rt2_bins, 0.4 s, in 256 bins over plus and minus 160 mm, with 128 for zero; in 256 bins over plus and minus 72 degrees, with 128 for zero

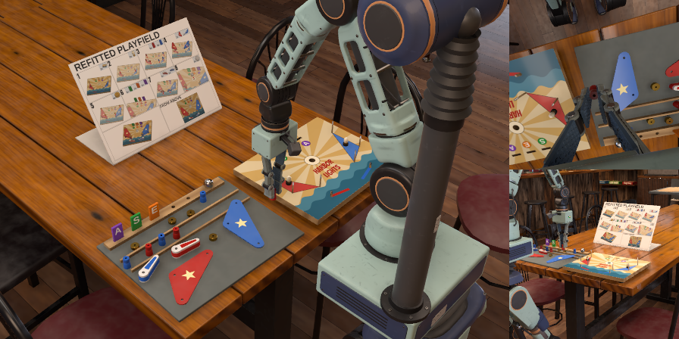R 399 -37 120, 0 1 -100, -1 100 1, 13. Base. Camera -446 907 1154, 55 -57 -61, -72 -69 0

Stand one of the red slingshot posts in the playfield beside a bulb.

0 187 80 136 128 128 128 255 128 128 128
